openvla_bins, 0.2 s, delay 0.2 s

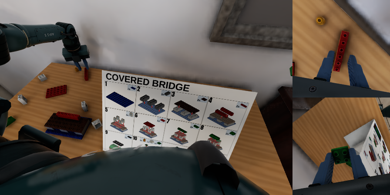R 342 -61 285, 0 63 78, -52 66 -54, 31. L -347 -166 729, -4 54 84, 96 -22 19, 28. Base. Head 22 50. Camera 513, 0 -64 -77

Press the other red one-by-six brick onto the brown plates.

128 128 128 128 128 128 0 128 138 140 128 128 128 64 128 128 128 128 128
